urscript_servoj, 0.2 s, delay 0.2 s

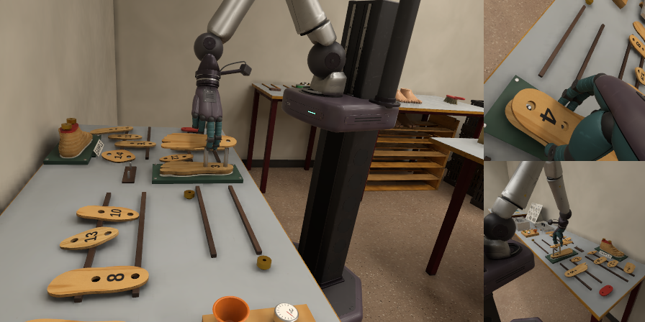R joints 21 35 22 113 19 30 -94, 452 43 107, -5 -24 -97, 26 93 -25, 52, tips 16 13 124, 24 80 125, 7 80 125, -10 43 56, -22 42 51. Torso joints 696. Base. Camera 798 830 378, -46 -81 -35, -88 46 10
servoj([0.3617, 0.6077, 0.3848, 1.9692, 0.3377, 0.5229, -1.6431])
rq_move(117)
set_thumb([0.016, 0.013, 0.124])
set_index([0.024, 0.080, 0.125])
set_middle([0.007, 0.080, 0.125])
set_ring([-0.010, 0.043, 0.056])
set_little([-0.022, 0.042, 0.051])
set_torso([0.696])
set_base([0.000, 0.000, 0.0000])

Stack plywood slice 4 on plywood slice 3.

servoj([0.3652, 0.6478, 0.3888, 1.9715, 0.3351, 0.4766, -1.6599])
rq_move(155)
set_thumb([0.017, 0.031, 0.122])
set_index([0.023, 0.070, 0.124])
set_middle([0.006, 0.071, 0.123])
set_little([-0.021, 0.041, 0.051])
